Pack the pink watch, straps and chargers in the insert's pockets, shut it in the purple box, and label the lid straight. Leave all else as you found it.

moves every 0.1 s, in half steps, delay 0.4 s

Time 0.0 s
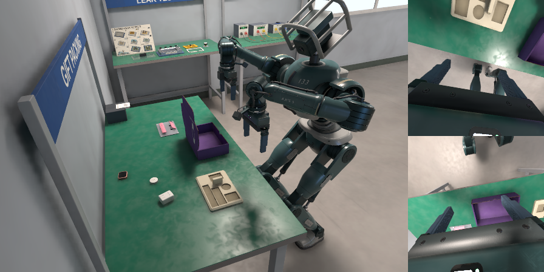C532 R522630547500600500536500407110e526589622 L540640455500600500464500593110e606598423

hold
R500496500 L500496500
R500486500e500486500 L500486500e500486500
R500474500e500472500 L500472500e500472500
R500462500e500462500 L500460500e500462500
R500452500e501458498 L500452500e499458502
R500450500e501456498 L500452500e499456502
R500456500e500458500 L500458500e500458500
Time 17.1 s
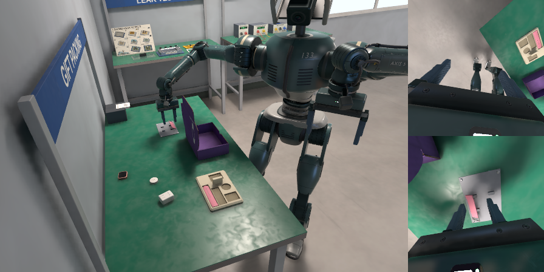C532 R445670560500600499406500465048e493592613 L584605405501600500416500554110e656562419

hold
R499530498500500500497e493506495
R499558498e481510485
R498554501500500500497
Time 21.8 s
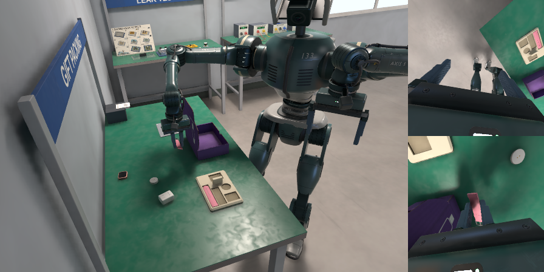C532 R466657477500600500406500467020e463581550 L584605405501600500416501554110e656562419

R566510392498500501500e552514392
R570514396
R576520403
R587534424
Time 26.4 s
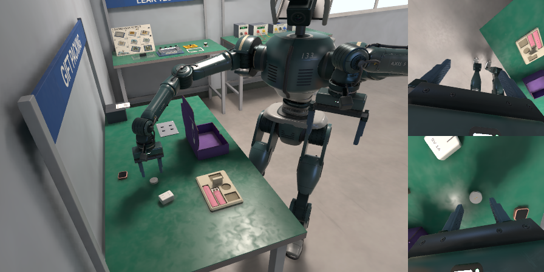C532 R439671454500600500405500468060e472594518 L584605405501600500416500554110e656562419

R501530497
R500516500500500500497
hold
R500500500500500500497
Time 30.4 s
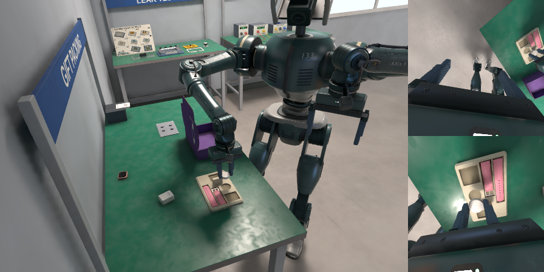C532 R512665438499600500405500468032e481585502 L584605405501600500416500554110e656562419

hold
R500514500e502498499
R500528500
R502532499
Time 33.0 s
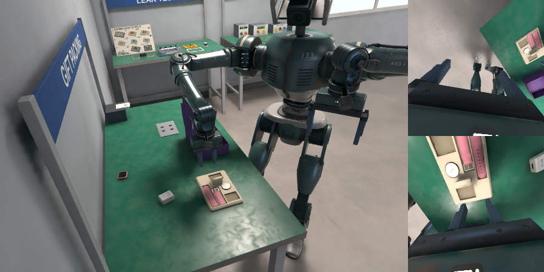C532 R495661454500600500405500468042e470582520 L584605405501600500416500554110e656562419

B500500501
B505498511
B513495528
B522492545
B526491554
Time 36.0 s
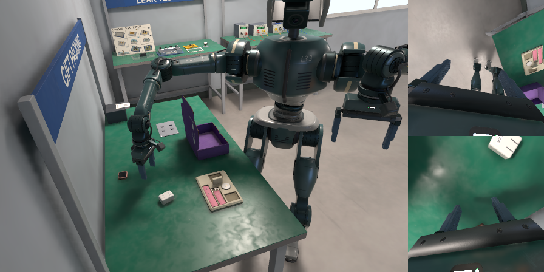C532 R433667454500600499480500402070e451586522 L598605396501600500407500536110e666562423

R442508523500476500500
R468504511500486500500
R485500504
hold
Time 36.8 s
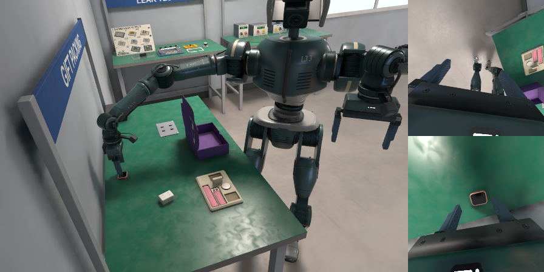C532 R404670465501600500518500402070e451592518 L598605396501600500407500536110e666562423

R499546490500496500497
R499530496
R500514500500500500497
hold
R500500500500500500497
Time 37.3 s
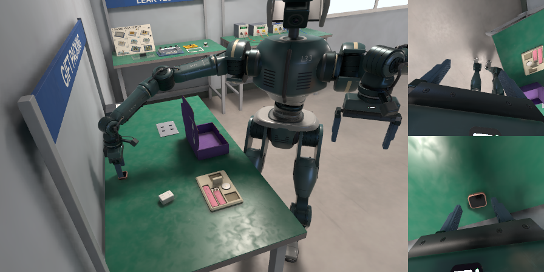C532 R404675464500600500519500402067e452595515 L598605396501600500407500536110e666562423

hold
R500500500500500500497
R500500500
R500500500500500500497
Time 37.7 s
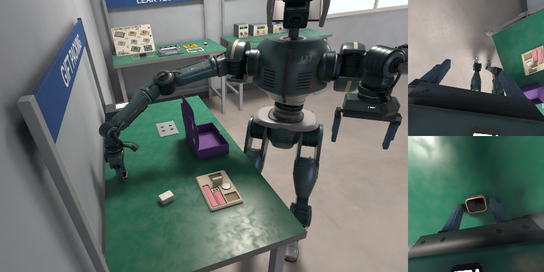C532 R403680463500600500520500402061e453598512 L598605396501600500407500536110e666562423

hold
R500500500500500500497
hold
R500500500500500500497
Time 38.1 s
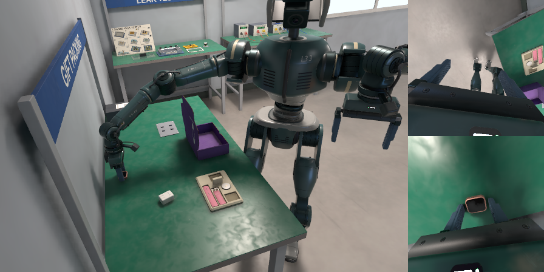C532 R404680463500600500520500402055e453598512 L598605396501600500407500536110e666562423

hold
R500500500500500500497
hold
R500500500500500500497
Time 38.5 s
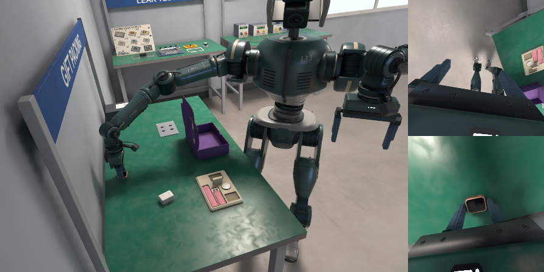C532 R403680463500600500520500402049e453598512 L598605396501600500407500536110e666562423

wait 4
R500482500
R507466496500504500500
R543466483500516500500e489460528
R583474470500530500500
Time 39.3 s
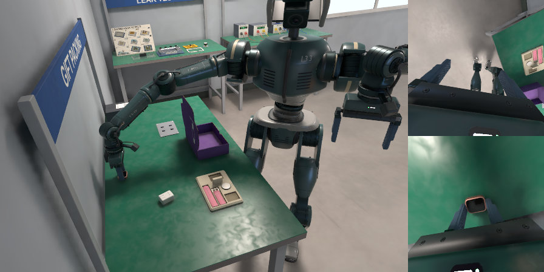C532 R403680463500600500520500402043e453597512 L598605396501600500407500536110e666562423

R605478461500540500500
R610480456498542501500
R613484453500542500500
R611486451500542500500
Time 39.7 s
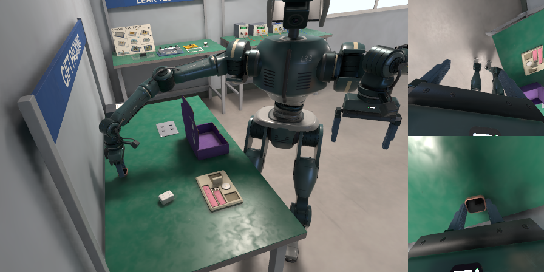C532 R407674461500600500515500401043e452593516 L598605396501600500407501536110e666562423

R615488450500544500500
R613488451499544498500e506488463
R615490452499544498500e513486452
R613494453500544500500
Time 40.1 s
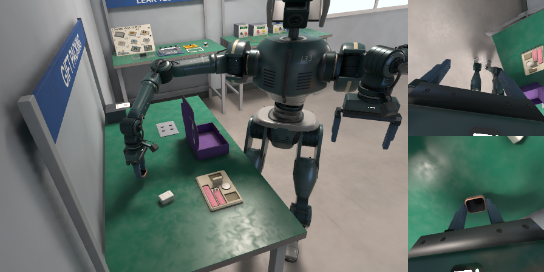C532 R431670453500600500485500401043e451587520 L598605396501600500407500536110e666562423

R613494453500544500500
R614494454498542501500
R613498459498542501500
R617498460499544498500e534498430
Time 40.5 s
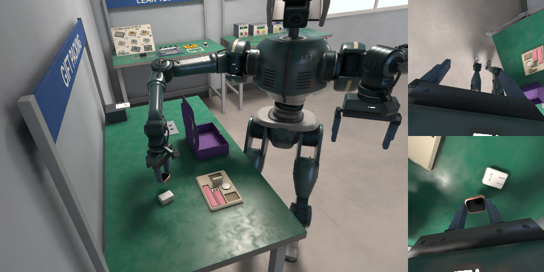C532 R455667442500600500454500411043e452585512 L598605396501600500407501537110e666562423

R618498462499544498500e540496428
R620498467498544501500e546496428
R618500476498542501500
R616498485500542500500
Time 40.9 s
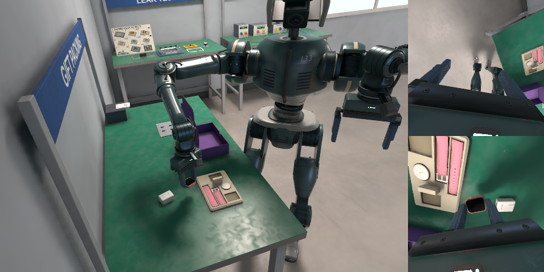C532 R480666433499600500429499430043e457584499 L598605396501600500407501536110e666562423

R581504493499530498500
R530514497
R502512499
hold
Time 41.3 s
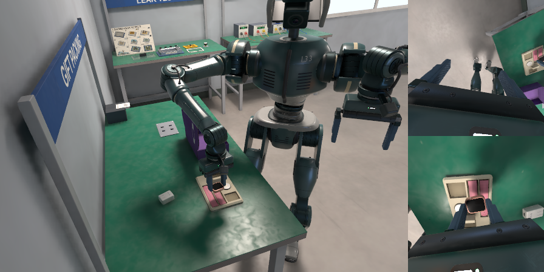C532 R506666426499600500410499456043e467584484 L598605396501600500407500536110e666562423

hold
R500500500
hold
hold
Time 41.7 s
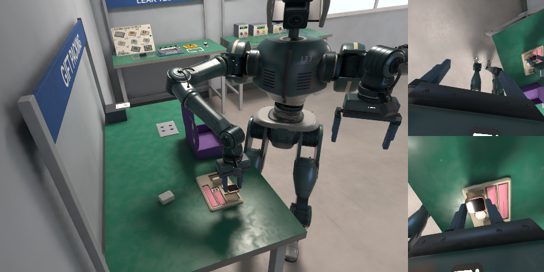C532 R517668425500600500405500468043e471585478 L598605396501600500407501537110e666562423

R500514500
R499528502
R499532502
R498530501
R499526502
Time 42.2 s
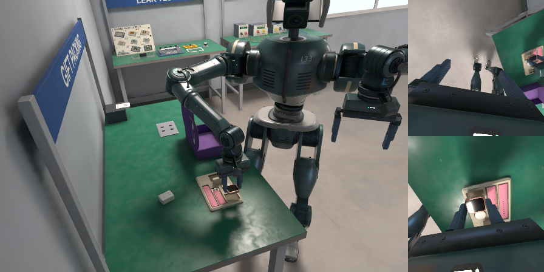C532 R517668425500600500405500468043e471585478 L598605396501600500407500536110e666562423

R500518500500498500510
R500510500
R500504500
hold
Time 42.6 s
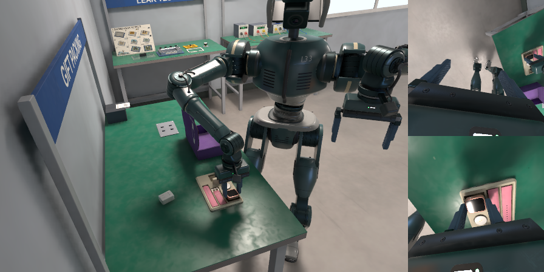C532 R516675425500600500405500468043e472589478 L598605396501600500407500536110e666562423

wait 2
R500482500
R494466500500500500523
R454460501500496500500
R411468503500490500500e462476542
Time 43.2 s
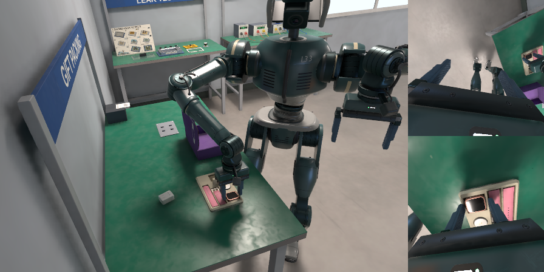C532 R516677425500600500406500467053e472590478 L598605396501600500407500536110e666562423

R391480505500486500500
R387490506500486500500
R387498506502486499500
R385502504501486502500
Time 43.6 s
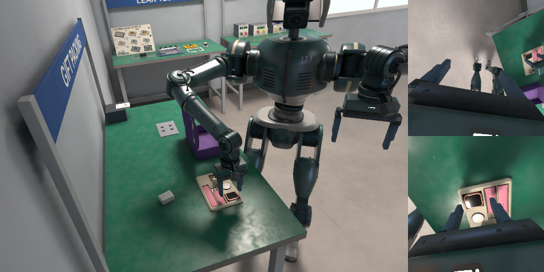C532 R513671425500600500406500466066e470587480 L598605396500600500407500536110e666562423

R387506506501486502500
R389504505500486500500
R397504503500486500500
R411504503500488500500
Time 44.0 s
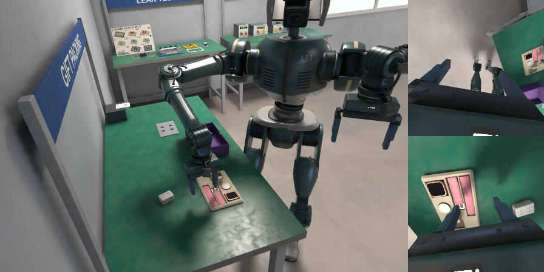C532 R488668426500600500410500456076e462585491 L598605396501600500407500536110e666562423

R438500503501492502500
R465498502501496502500
R485500500
hold
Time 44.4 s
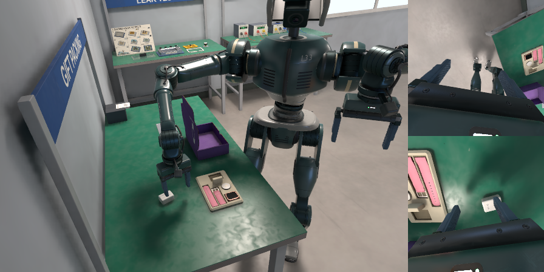C532 R465669427500600500415500447076e458587497 L598605396501600500407500536110e666562423

hold
hold
R500516500500498500497
R499532498500496500500
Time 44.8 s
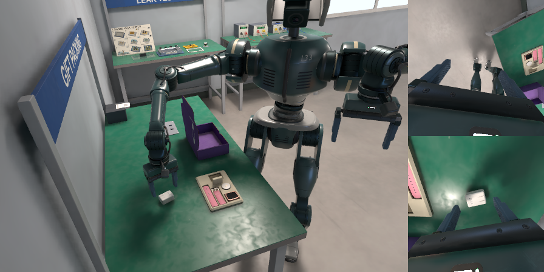C532 R455669427500600500417500444076e458588498 L598605396501600500407500536110e666562423

R499536498500498500497
R500528500
R500524500500500500497
R500522500
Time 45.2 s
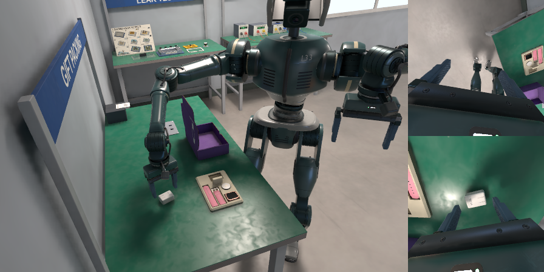C532 R455672427500600500418500443073e458589498 L598605396501600500407500536110e666562423

R500514500500500500497
hold
hold
R500498500500500500497
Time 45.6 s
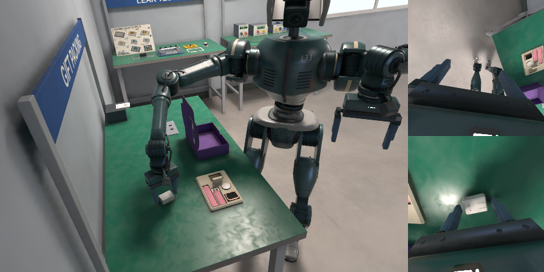C532 R455678427500600500418500443067e459592496 L598605396501600500407500536110e666562423

hold
R500500500500500500497
hold
R500500500500500500497
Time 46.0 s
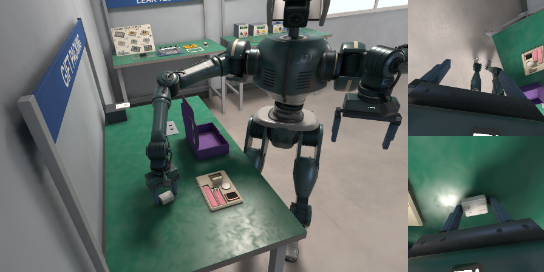C532 R455679427500600500418500443061e459593496 L598605396501600500407500536110e666562423

hold
R500500500500500500497
hold
R500500500500500500497
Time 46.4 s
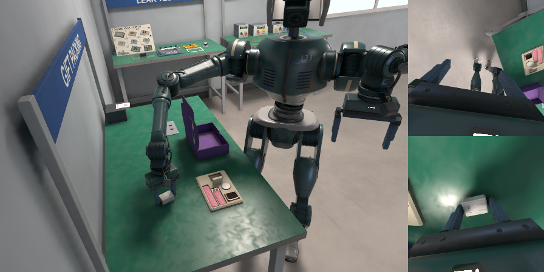C532 R455679427500600500418500443055e459593496 L598605396501600500407500536110e666562423

hold
R500500500500500500497
hold
hold
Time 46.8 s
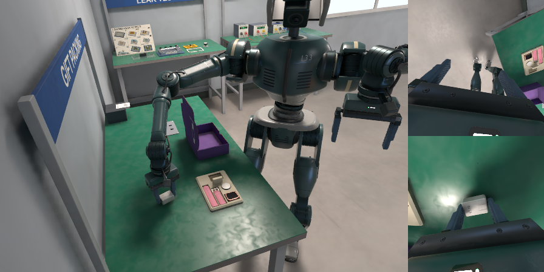C532 R455679427500600500418500443050e459593496 L598605396501600500407500536110e666562423

hold
R500482500
R505464503e493474510
R533454520500506500500e484464525
R564454542500512500500e477462544
R580456554500516500500e479464550 Le500500500
R581460558500516500500
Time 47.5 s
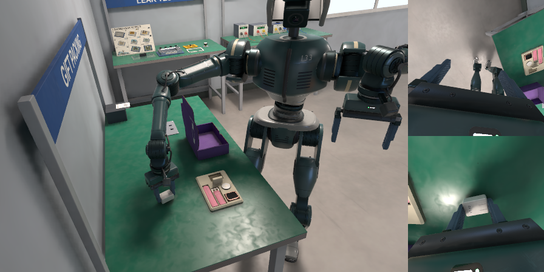C532 R455676427500600500418500443049e459593496 L598605396501600500407500536110e666562423

R584468561500516500500
R584474559499516498500
R587480556501516498500
R591486548502516499500
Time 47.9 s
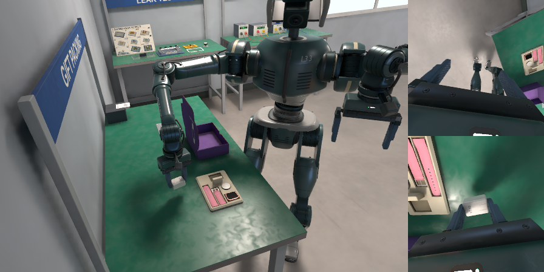C532 R469667436500600500413499450049e455585504 L598605396501600500407500536110e666562423

R597498534502516499500e507496475
R597508518500514500500e517498451
R560526507e515506458
R520536503
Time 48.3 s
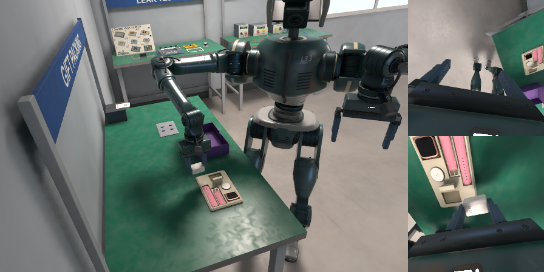C532 R487662449500600500408500461049e453582511 L598605396501600500407500536110e666562423

R500526500
R500510500499500498500
hold
hold
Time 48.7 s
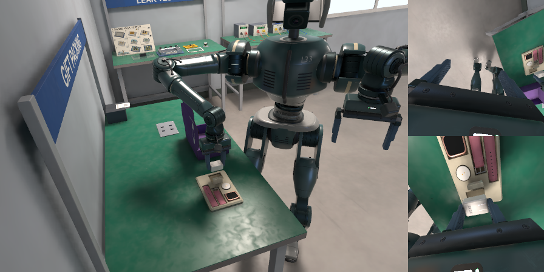C532 R503665453499600500405499468049e455582504 L598605396501600500407500536110e666563423

hold
R498512501
R498524501
R500530500
R500528500
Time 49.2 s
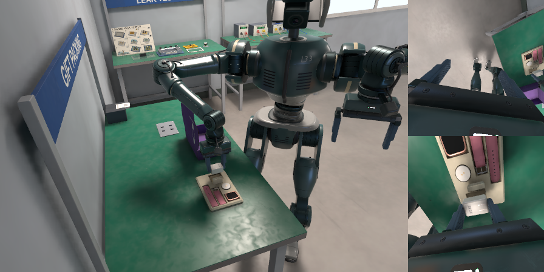C532 R503667453500600500405500468049e455583503 L598605396501600500407500536110e666562423

R501522502
R498516501
R498512501
R500510500500500500510
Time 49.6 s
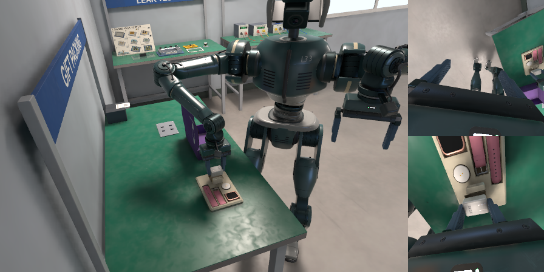C532 R503671453500600500405500468049e456585503 L598605396501600500407500536110e666562423

hold
hold
hold
hold
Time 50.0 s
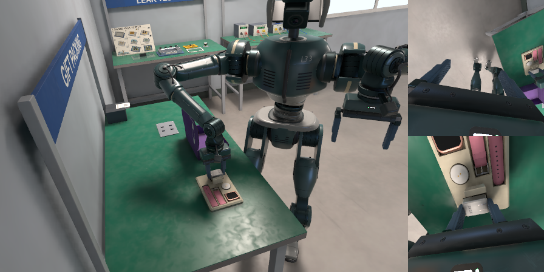C532 R503675453500600500405500468049e456587502 L598605396501600500407500536110e666562423

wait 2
R498500501500500500497
hold
R498500499500500500497
R499500498
R500500500500500500497
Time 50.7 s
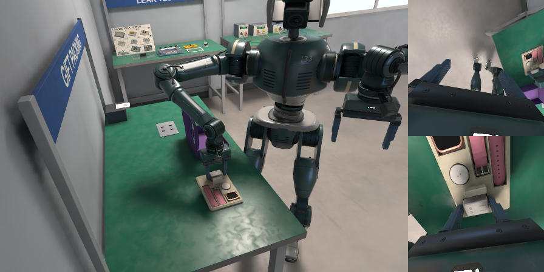C532 R503676453500600500405500468059e456588502 L598605396501600500407500536110e666562423

hold
R500500500500500500497
hold
hold
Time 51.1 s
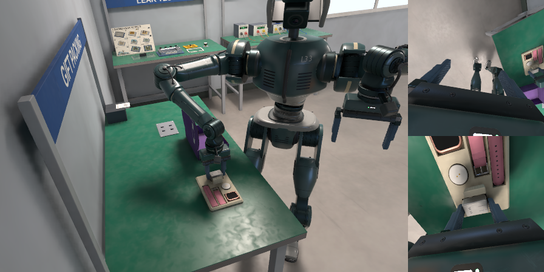C532 R502676453500600500405500468054e456588502 L598605396501600500407500536110e666562423

R501500502
R499500504
hold
R499500502
hold
R501500502500500500510
